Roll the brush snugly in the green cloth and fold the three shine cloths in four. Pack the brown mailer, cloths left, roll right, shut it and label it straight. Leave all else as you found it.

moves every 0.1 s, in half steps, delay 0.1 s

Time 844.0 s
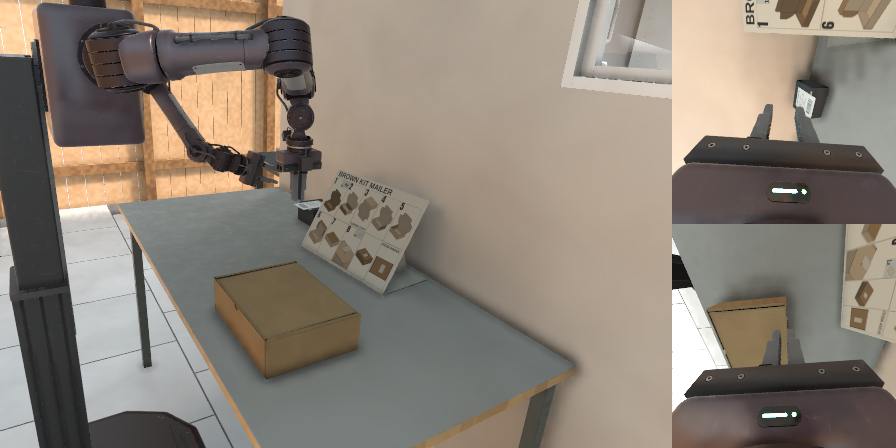C519 R481592555500600500584500554008e477498482 L456605660578535552472594480031e352525644

L502496494 B520536500
B516529500
B512521500
B507513500
hold
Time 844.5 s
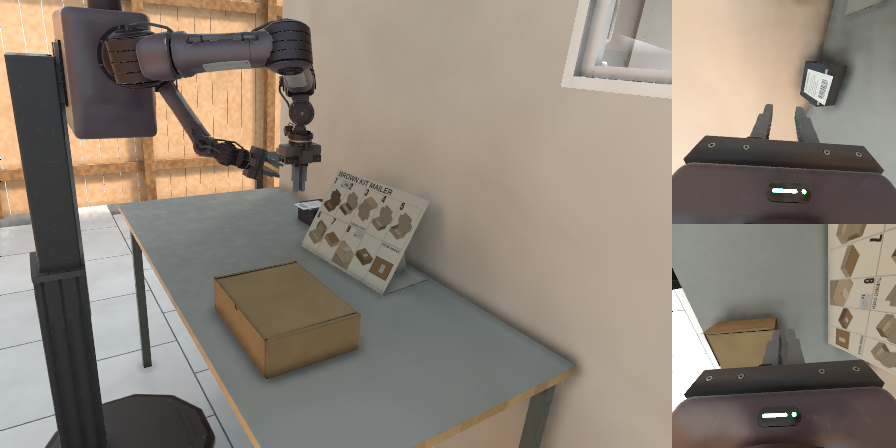C519 R480592575500600500584500554008e476498504 L455605679578535552471594480031e351525667

hold
hold
hold
hold
hold
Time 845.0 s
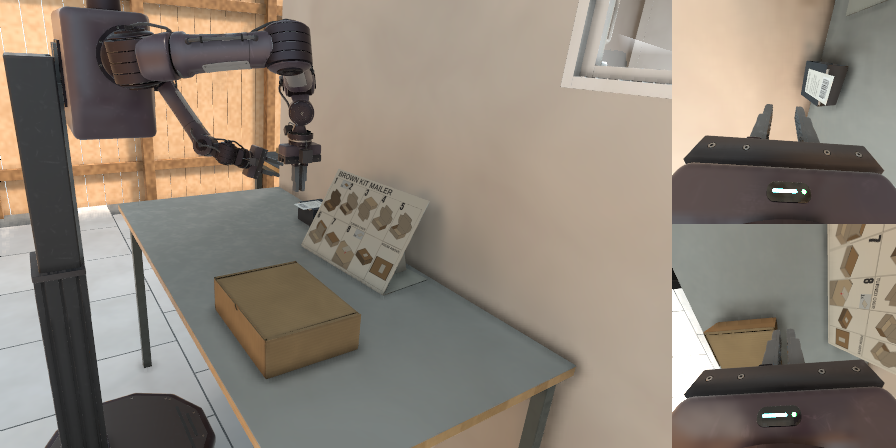C519 R480592573500600500584500554008e476498504 L455605678578535552471594480031e351525667

hold
hold
hold
hold
R499500497
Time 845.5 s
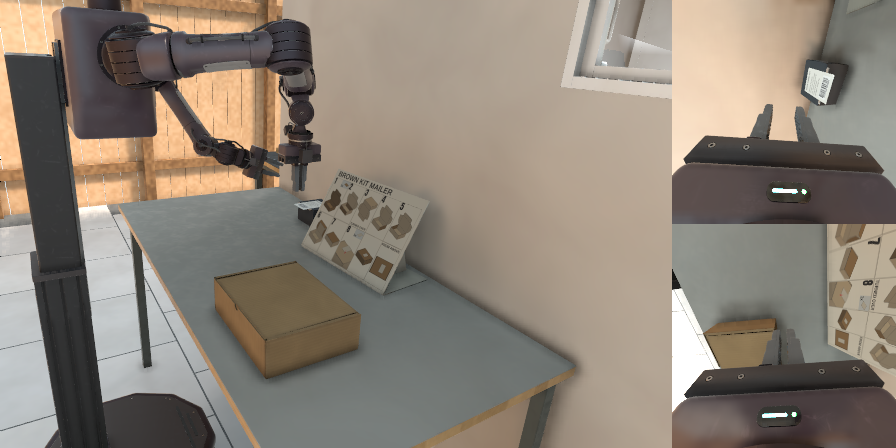C519 R480592574500600500584500554008e476498504 L455605679578535552471594480031e351525667

R498508499e500510507 L498508499e506510499
R498524499e500526504 L498524499e504526498
R499538497e500538504 L499538497e506540499
R499548497e501546506 L499546497e507548497
R499544497e501544506 L499542497e507544497
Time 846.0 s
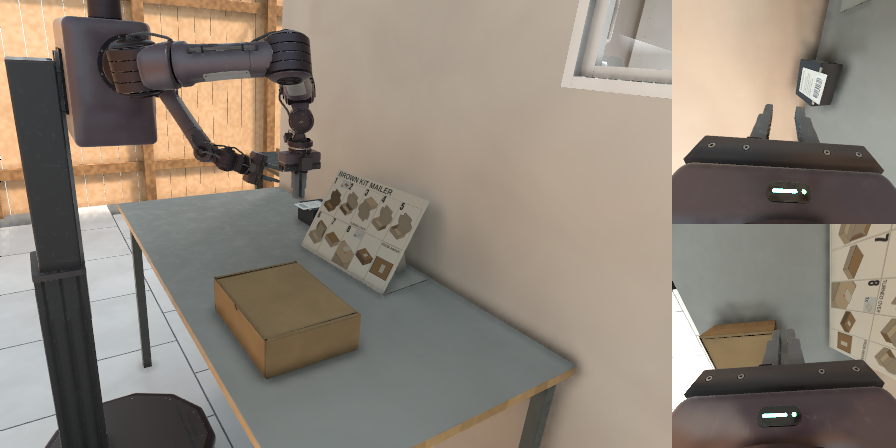C519 R480601574500600500584500554008e476505505 L455613679578535552471594480031e351533666

R499536497e500538504 L498536496e506538499
R498534496e500538504 L498534496e504538500
R497538498e500542504 L499536497e503542499
R498538499e500544504 L498536499e503542499
R499534497e500540504 L498534499e500540500
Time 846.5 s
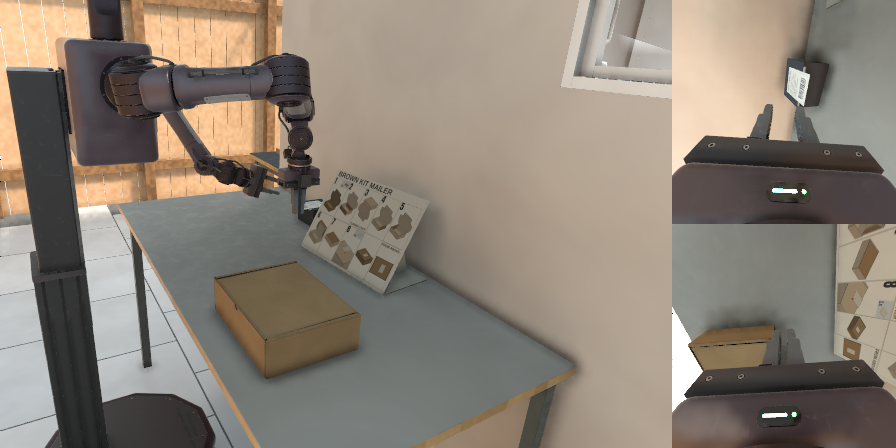C519 R480612574500600500584500554008e476516505 L455624679578535552471594480031e352544666

R499522497e499530502 L499520497e497530501
hold
hold
hold
hold
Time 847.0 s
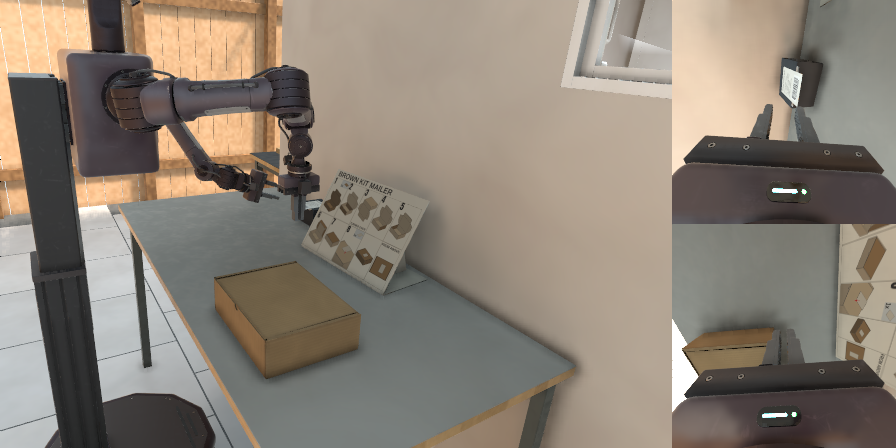C519 R480614574500600500584500554008e476519504 L455627679578535552472594480031e351547667

hold
L503512502e505516496
L508522505500500500497e507528493
L513526506e514528490
L516526508
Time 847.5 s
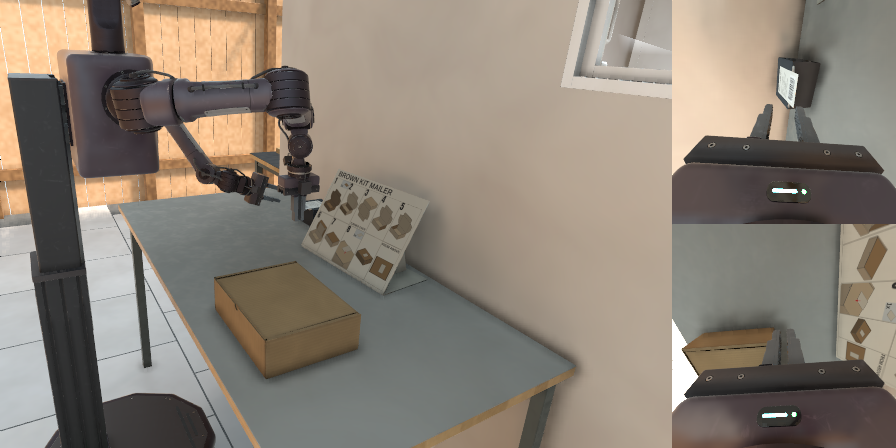C519 R480614574500600500584500554008e476520505 L457631680578535552472594480031e352551665

L517528511
L520528513
L522528514
L524526515
L526522514
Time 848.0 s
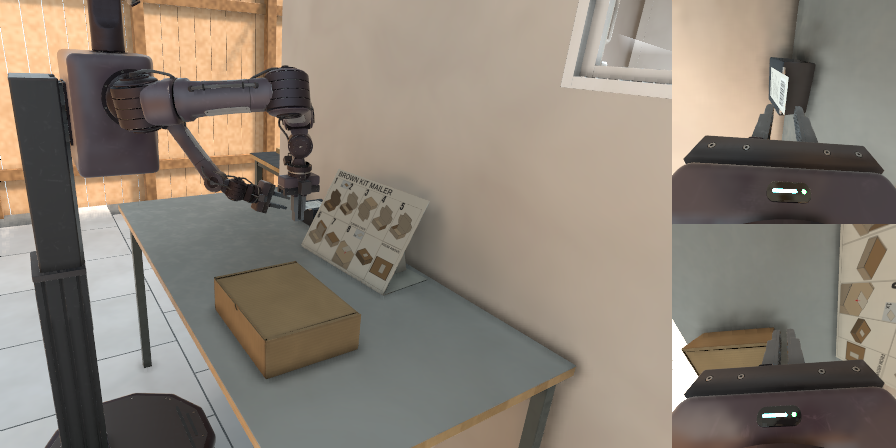C519 R480614574500600500584500554008e476520505 L463639684578535552472594480028e358557662

L527518517
L527516517502502501497
L529512518502500501496
L527508517500500500500
L525506516
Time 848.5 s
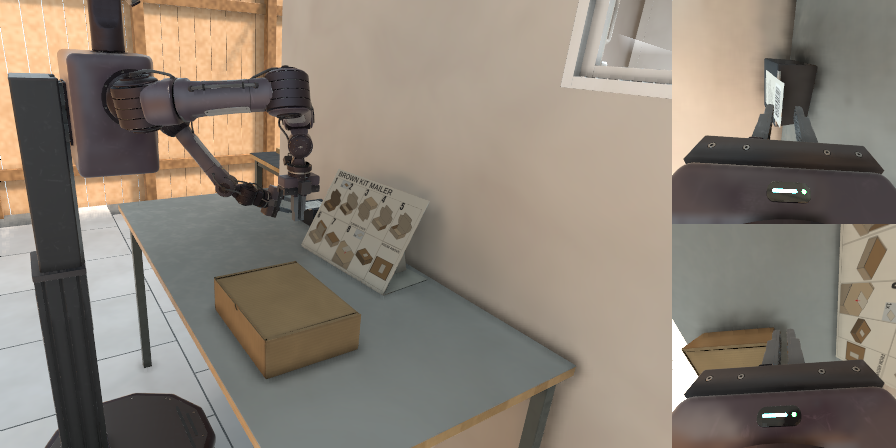C519 R480614574500600500584500554008e476520504 L471644690578535552471594481025e365562658

L524500515500500500497
L519498512e525504487
L508498505
L502496501
hold
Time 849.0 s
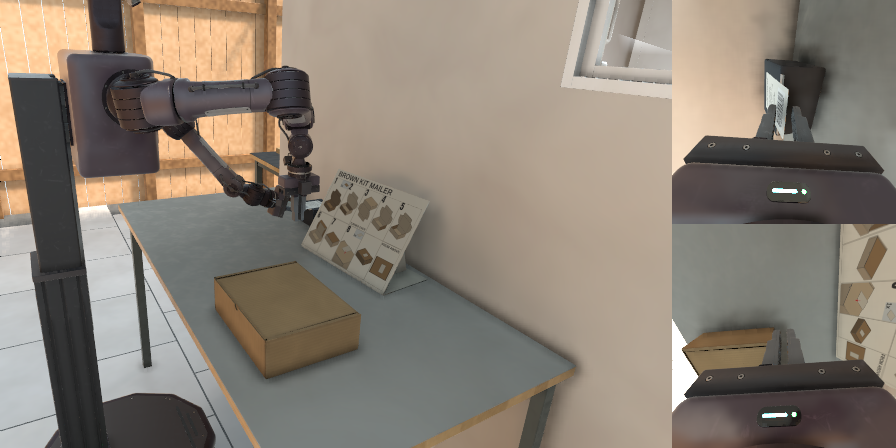C519 R480614574500600500584500554008e476520504 L476644693578535552471594481022e369563656

hold
L498494496501500498494
L499492497
L499494497
hold
hold
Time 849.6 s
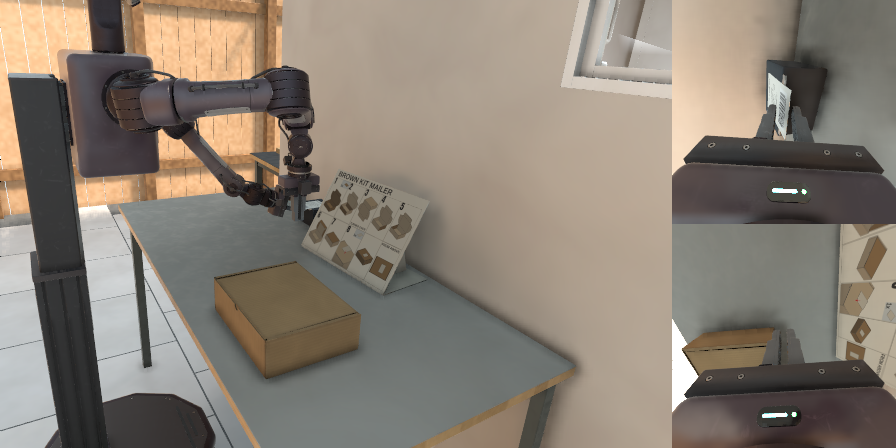C519 R480614574500600500584500554008e476520504 L476644692578534552472594481016e369563656

L497498498500500500494
hold
L498496499500500500497
L498496499
L498498499500500500497
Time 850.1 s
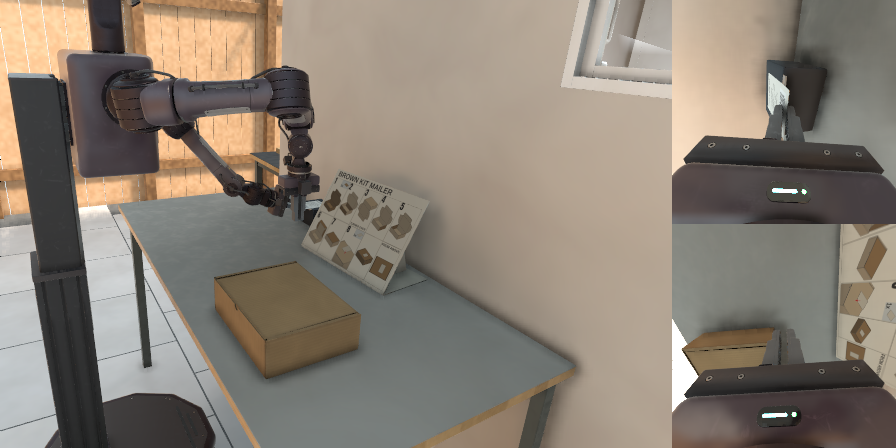C519 R480614574500600500584500554008e476520504 L476643692578534552472594481004e368562656

hold
hold
hold
hold
hold
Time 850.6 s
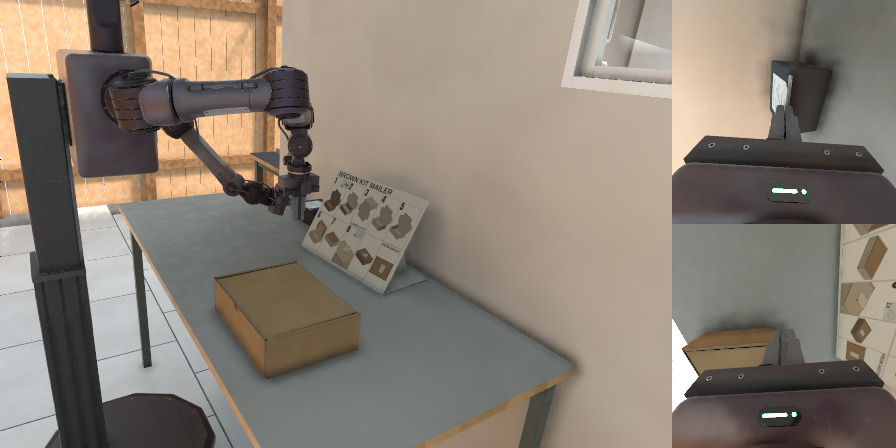C519 R480614574500600500584500554008e476520505 L476642692579532552474595482000e369562656

L497512498
L497516498498500506500
L494518498496500510500
L496514500
L497508501497500508504
L497504501
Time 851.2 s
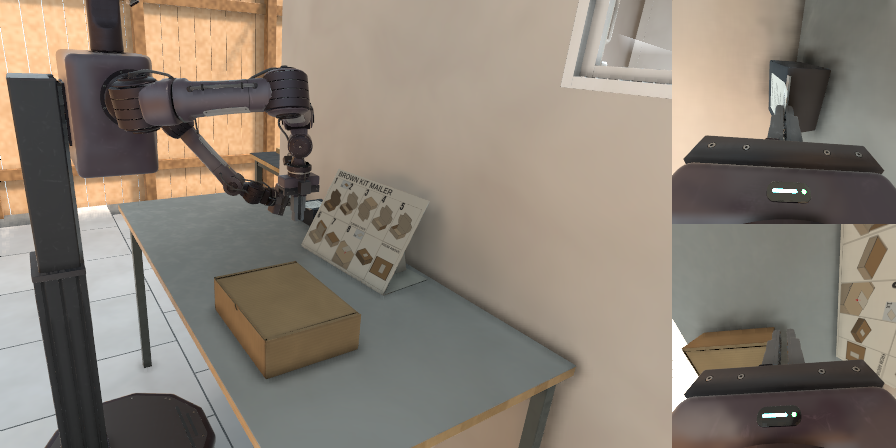C519 R480614574500600500584500554008e476520505 L476642692578534552472594481001e368562656

L497502501498500503490
L499500502
L499496502
L499492502
L501488503501500503500
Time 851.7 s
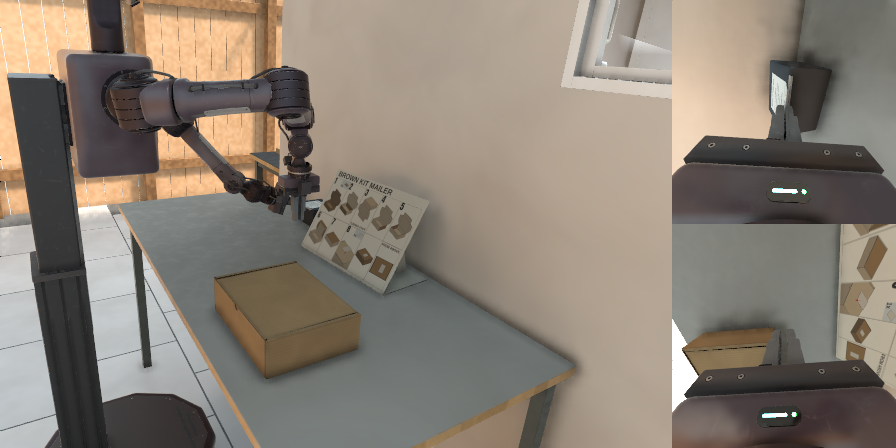C519 R480615574500600500584500554008e476520505 L476641693578536552470593480000e368561657

hold
hold
hold
hold
L498498496
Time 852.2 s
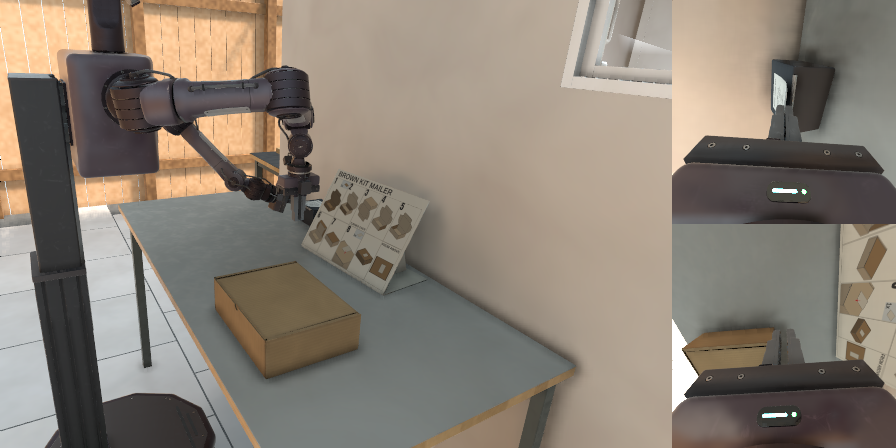C519 R480614574500600500584500554008e476520504 L477640693577536552469593481000e367560658

hold
hold
hold
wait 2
L497496498
hold
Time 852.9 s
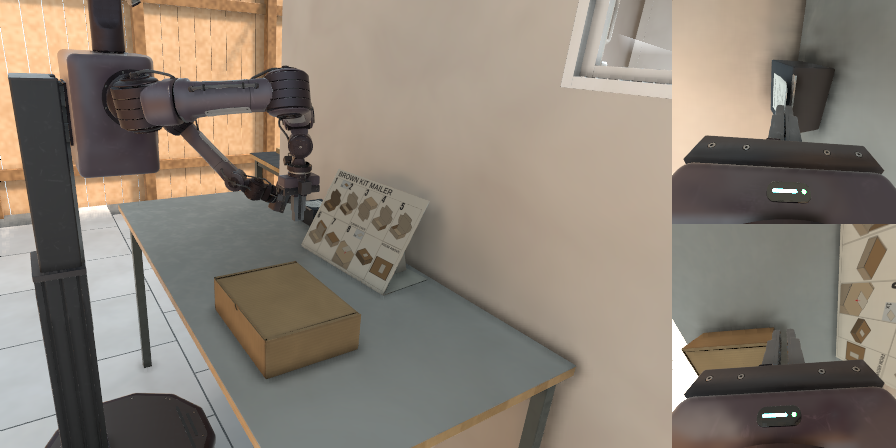C519 R480614574500600500584500554008e476520504 L477640693578536552469593481000e367560658

hold
hold
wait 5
L497496498
L497492498
L498486499
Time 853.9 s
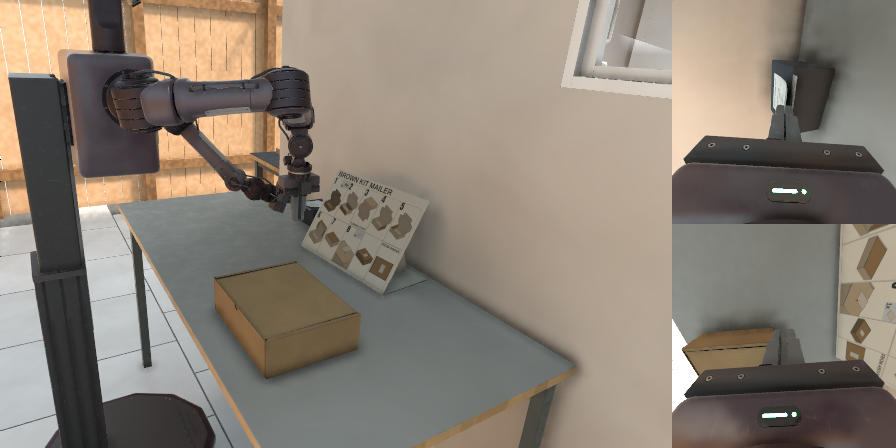C519 R480614574500600500584500554008e476520504 L477640693578536552469593481000e367559658

L498484499
L501484498
L503486499
L503486499
L501486498
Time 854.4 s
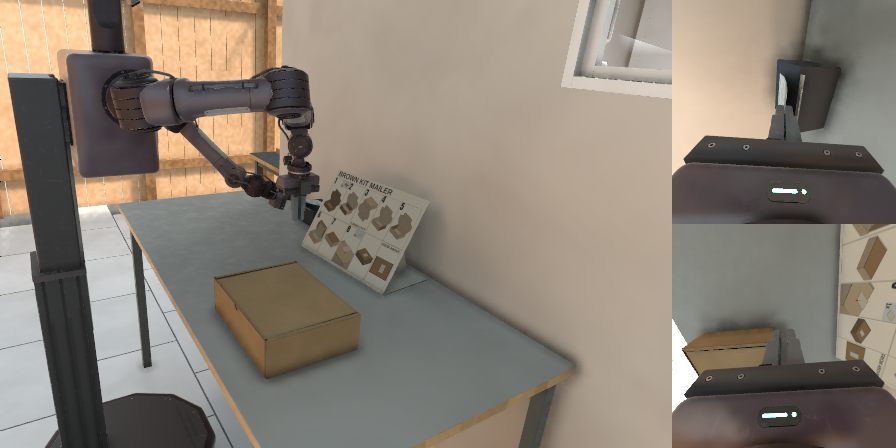C519 R480614574500600500584500554008e476520504 L477637694577536552469593481000e366557659

L501486498
L500486500
L500486500
L500486500
L501488498
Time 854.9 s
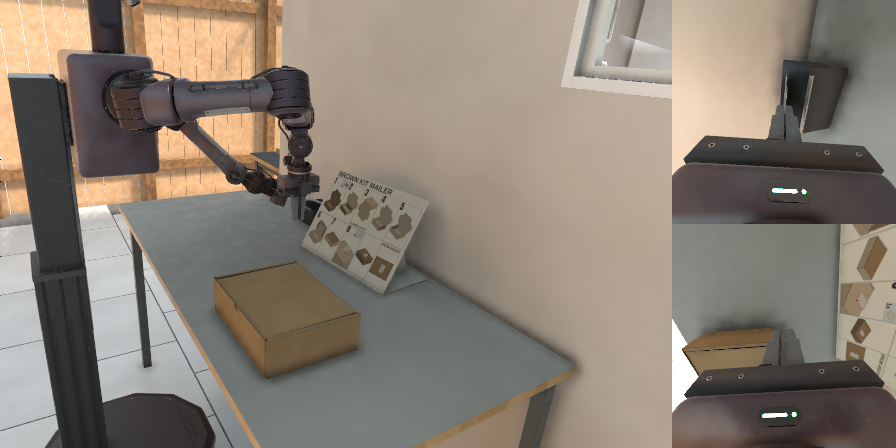C519 R480614574500600500584500554008e476520504 L477634694577536552469593481000e365556660

L501488498
L500486500
L498486499
L498486499
L500486500e504492500
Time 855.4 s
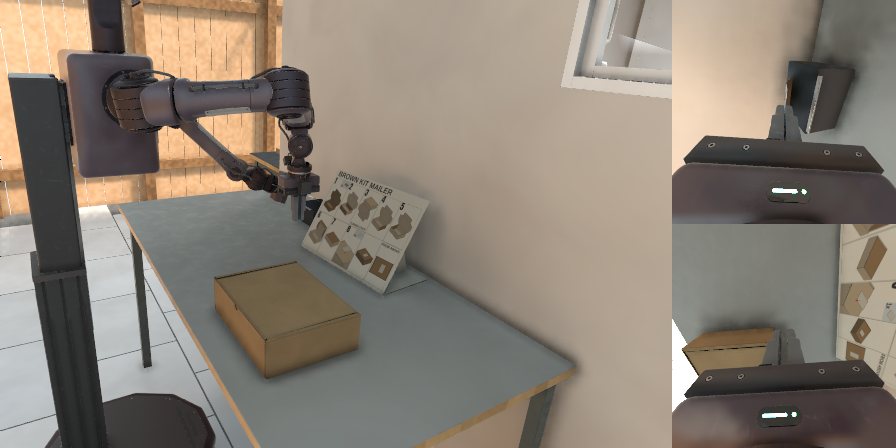C519 R480614574500600500584500554008e476520504 L478631694577536552469593481000e364554661

L500486500e509492501
L501488498
L499486497
L499484497
L499486497
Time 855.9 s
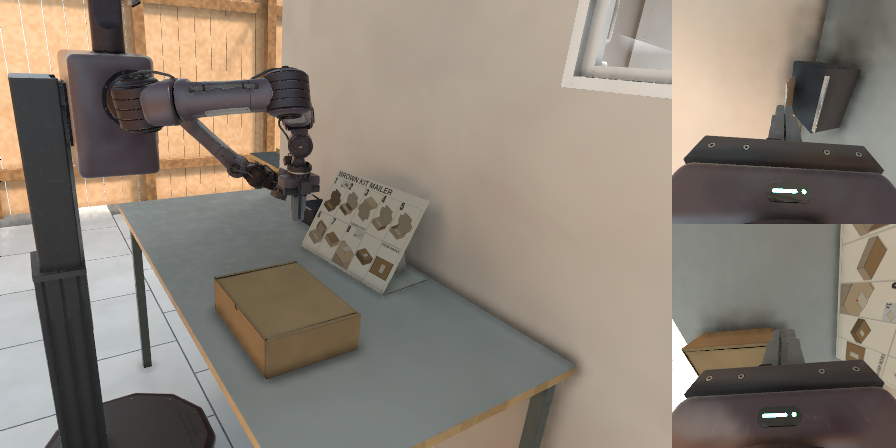C519 R480614574500600500584500554008e476520504 L478628694577536552469593481000e364552662

L498488499
L498486499
L499486497
L499486497
L497486498
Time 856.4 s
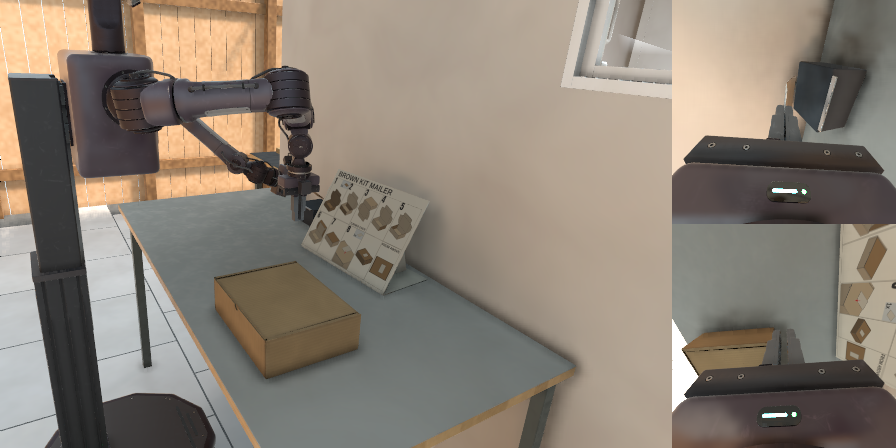C519 R480614574500600500584500554008e476520504 L478624694577536552469593481000e363550663

L497486498
L498486496
L497488498
L497492498
L498496496
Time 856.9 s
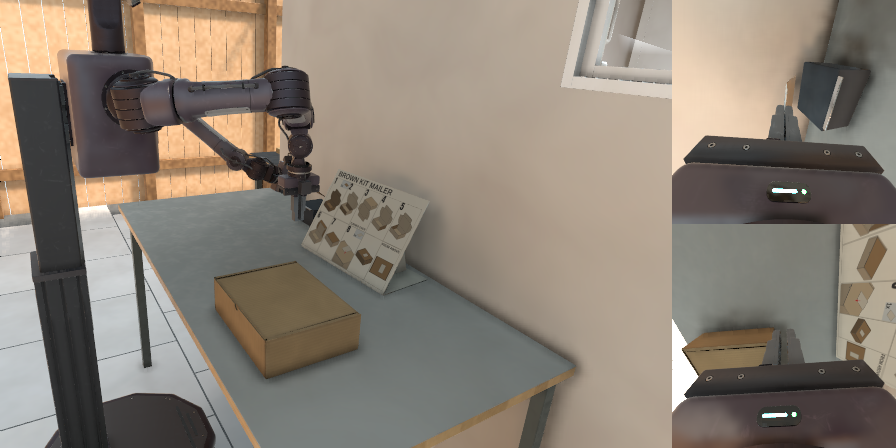C519 R480614574500600500584500554008e476520504 L478622694577536552469593481000e361549664

hold
hold
L485494483
L468488468501500498500
L462486459
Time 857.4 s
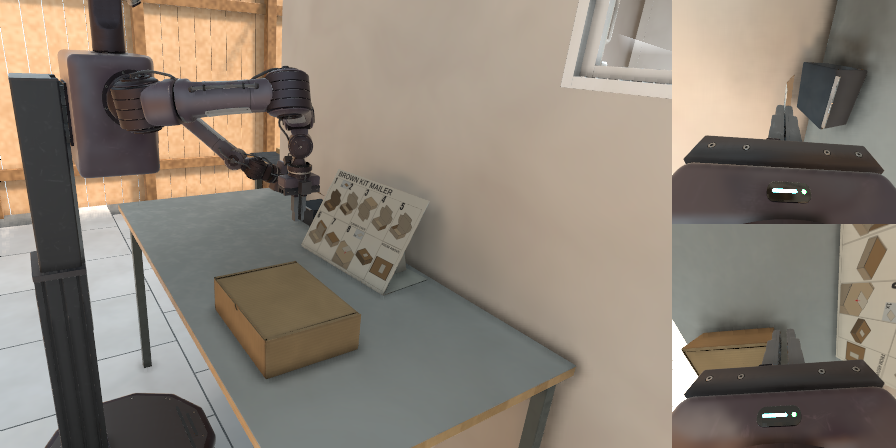C519 R480615574500600500584500554008e476520504 L475620691578536552470593481000e358548665

L461486457502502497500e481490507
L462486452
L460484447501500498500
L461486442501500498500
L460486439502500497500
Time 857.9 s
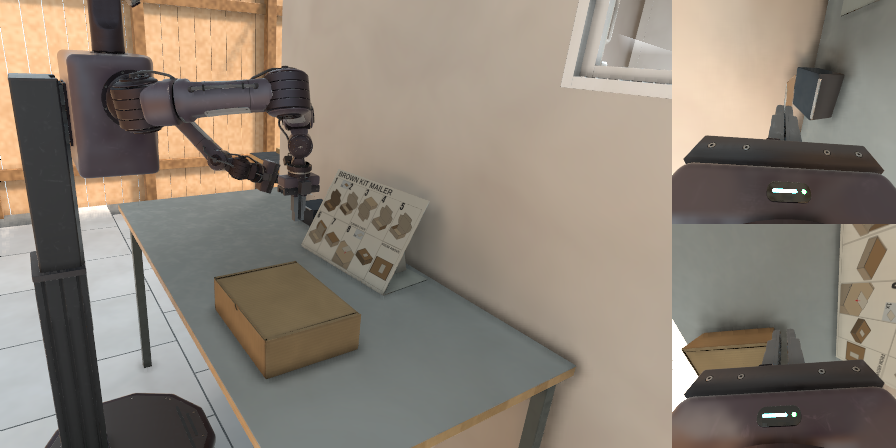C519 R480614574500600500584500554008e476520504 L464617677579534552471594482000e351545667

L462488436502500497500
L466488434502500497500
L469488433502500497500e503518495
L471490430502502497500e504534490
L475494427502502497500e510538488
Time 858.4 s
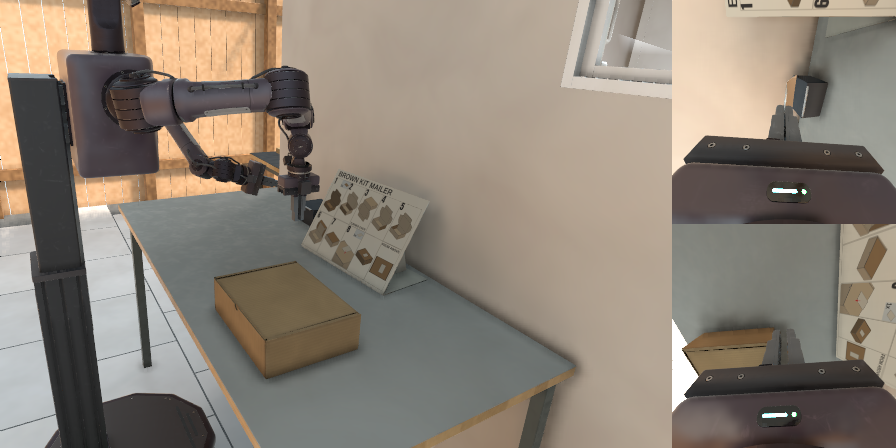C519 R480614574500600500584500554008e476520505 L455614660580531552474595483000e349549666

L480494426502500497500e527538484
L484492424502500497500e530546479
L485494422502500497500e525560471
L488496421502500497500e521570463
L491494421502500497500e514580455
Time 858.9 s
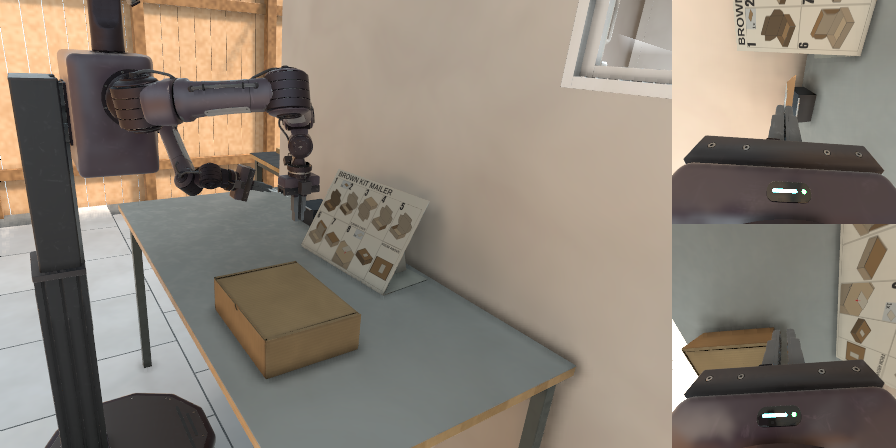C519 R480615574500600500584500554008e476520505 L451613639581529552476596485000e355564660

L495494421502500497500e485596441
L499496426502500497500e462606426
L499496431e460594418
L501496432e471578418
L503498436502500497500e483562423
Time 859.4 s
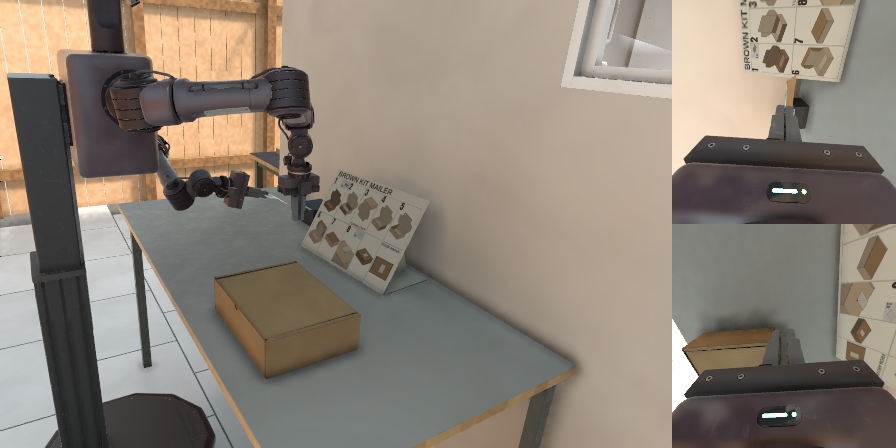C519 R480614574500600500584500554008e476520505 L451612619581527552478596485000e348589639

L505500439e491548428
L508498443e497536434
L508498450501502498500e500528443
L503498469e503516466
L500498488
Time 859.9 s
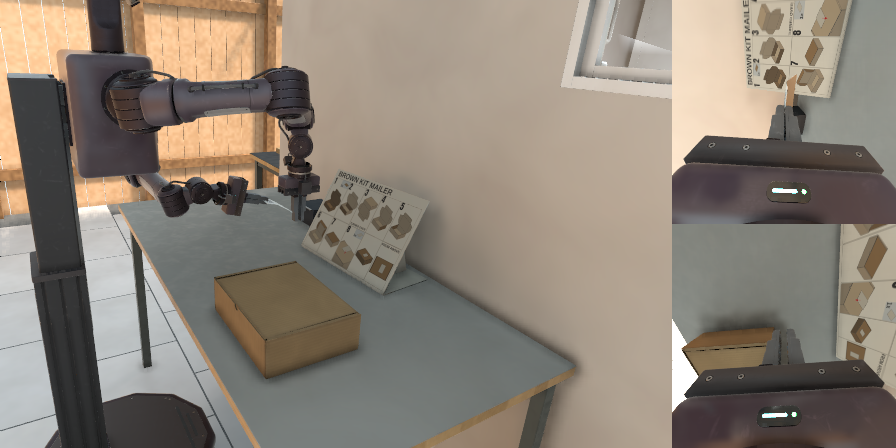C519 R480615574500600500584500554008e476520505 L453612606582525552479597487000e347599623

hold
hold
hold
hold
B499499500
B497493500
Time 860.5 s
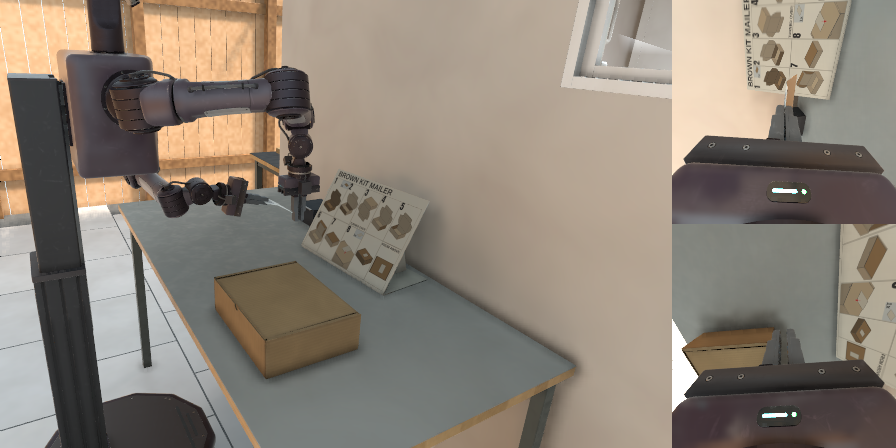C519 R480615574500600500584500554008e476520504 L453612605582525551479597487000e347599623

B494485500
B491477500
B487469500
B484461500
B481455500
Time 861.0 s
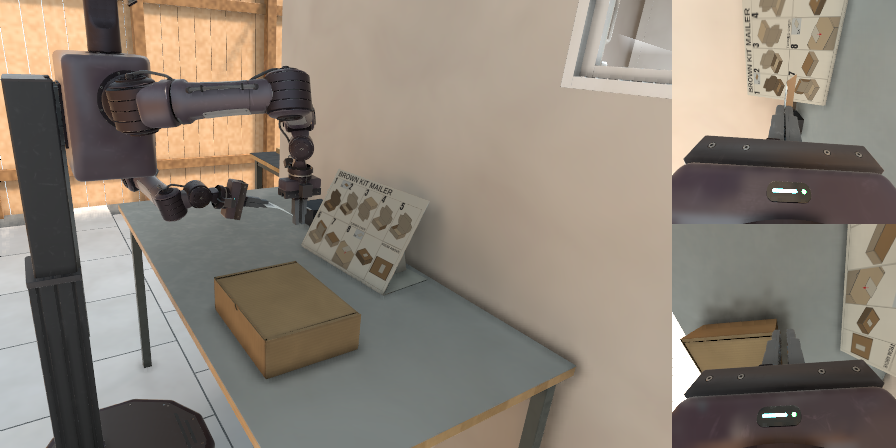C519 R482615562500600500584500554008e478520489 L455612594582525551479597486000e350599608

B479451500
B477446500
B476443500
B475440500
B474438499
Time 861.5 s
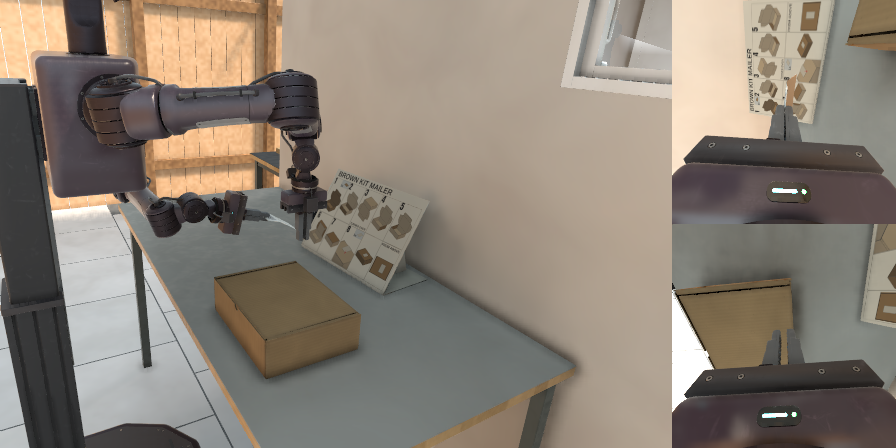C519 R487614530500600500584500554008e484520457 L460612562582525551479597487000e355599576

B474438500
B474440500
B475441500
B476444500
B478448500
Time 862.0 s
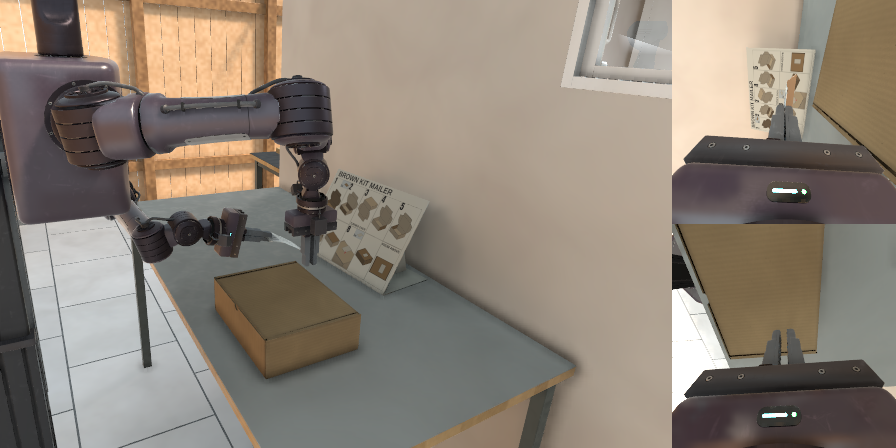C519 R493614494500600500584500554008e489520422 L466612525582525551479597487000e361599540

B480453500
B483459500
B486466500
B489473500
B492481500
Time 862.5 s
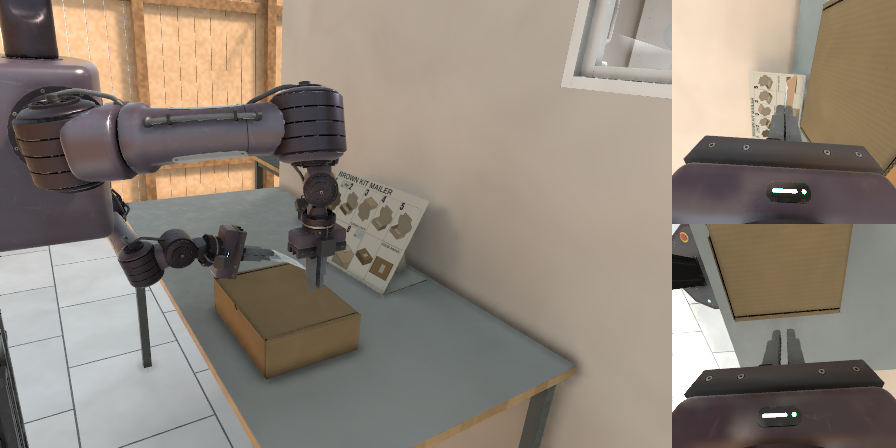C519 R498614469500600500584500554008e493520399 L471612500582525552479597487000e365599518

B495489500
hold
hold
B500500500
hold
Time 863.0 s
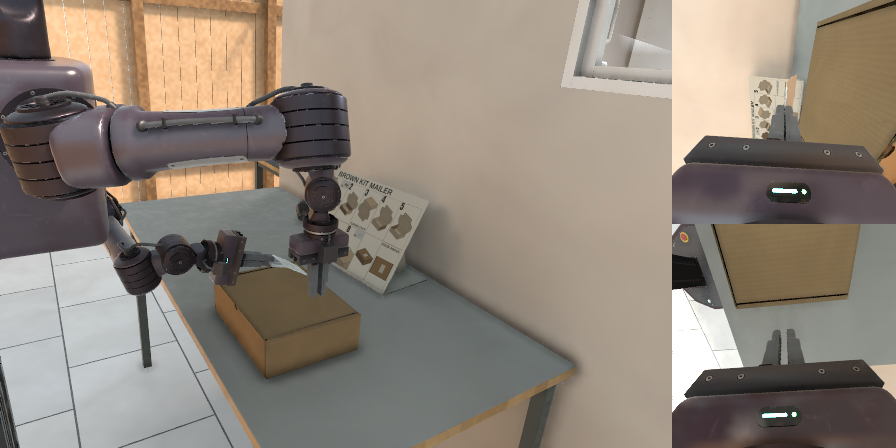C519 R498615465500600500584500554008e494520396 L471612497582525551479597487000e365599515

hold
hold
hold
R498498503
R499500516e497492524 L501502503
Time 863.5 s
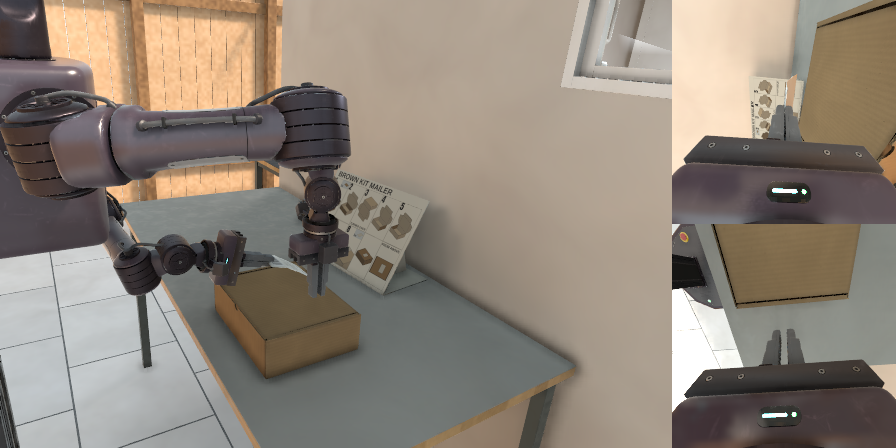C519 R498614464500600500584500554008e494520396 L471612496582525551479597487000e365599514

R501500529500500500503e494484539 L503506502e494504491
R503498540500500500503e493490545 L505508503e490506486
R501498543500500500503e492500547 L504510505e492506490
R501500548501500498503 L505510503e494504491
R500502549500500500489 L506510502e493504489
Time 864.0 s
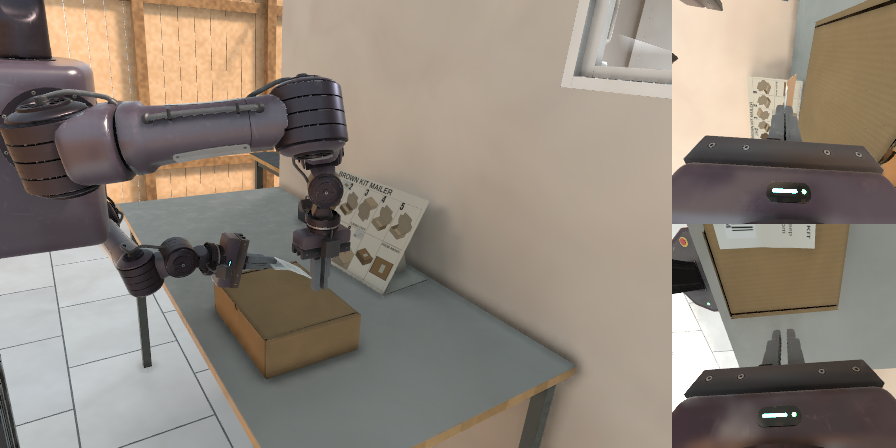C519 R499615474500600500584500554011e492518407 L473614497582525552479597487000e363600511

R496502552500500500500 L503512502e494504487
R491502551 L502514501e493504489
R488502549 L500514500e493504489
R483504549 L498514499e491504487
R480510547 L498514499e492504486
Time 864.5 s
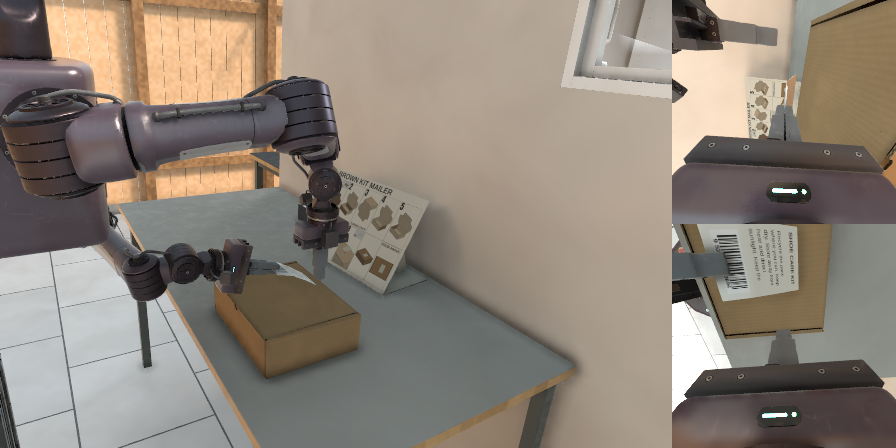C519 R498616487500600500584500554000e489520418 L474618498582525552479597487000e361601509

R480514547 L498514499e492504486
R482518543 L498514499500500500500e492504486
R483520541 L497514501e492504486
R481520538 L497514498e491504487
R481520533 L498510499e494502487
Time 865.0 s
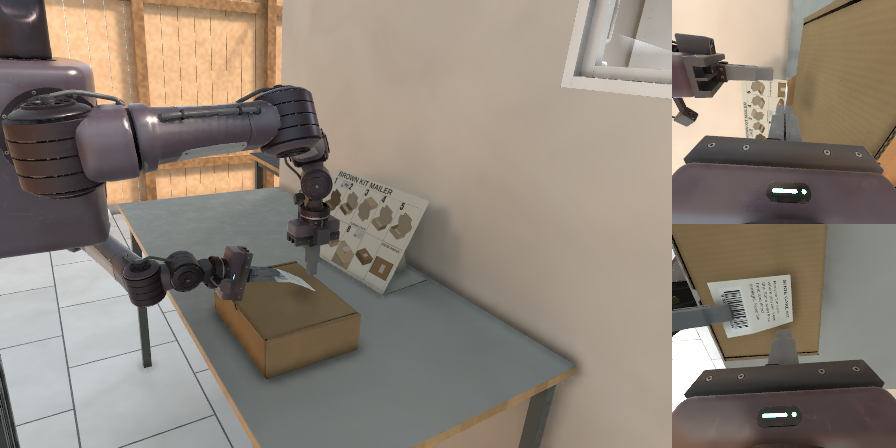C519 R493621501500600500584500554000e481525433 L474622498582525552479597487000e357602504

R484518530 L498510499
R487514525 L499508497
R490510512
hold
R499498497
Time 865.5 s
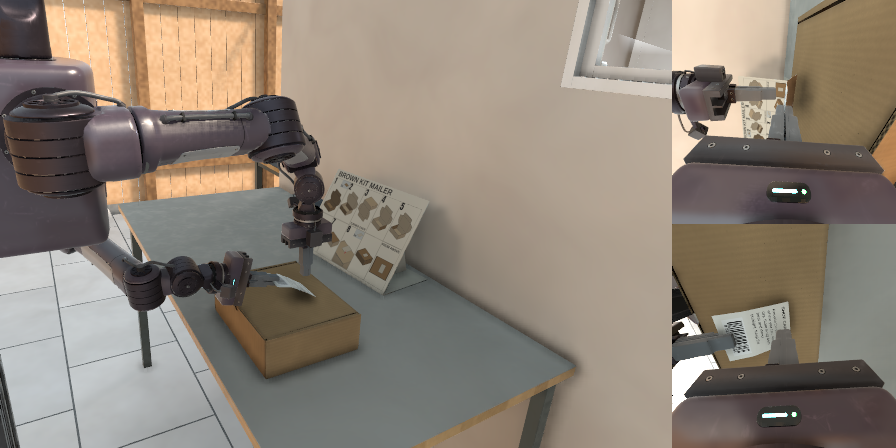C519 R490625508500600500584500554000e476528439 L474625498582525552479597486000e357602503

hold
hold
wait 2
L500500500
hold
hold
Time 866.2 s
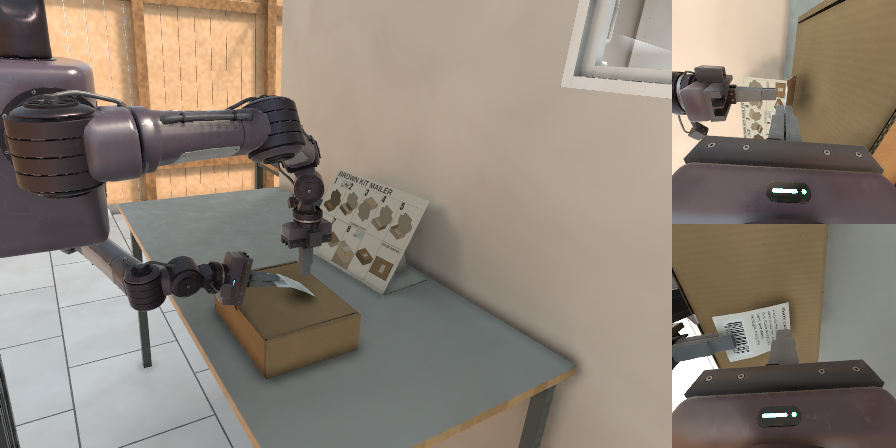C519 R490625508500600500584500554000e476528439 L474625498582525552479597486000e357602503

hold
R498500496 L499500497
R497502493 L499504494
R497504493 L499506494
R498508496 L498508496
R499510497 L497508498
R499510497 L497508498
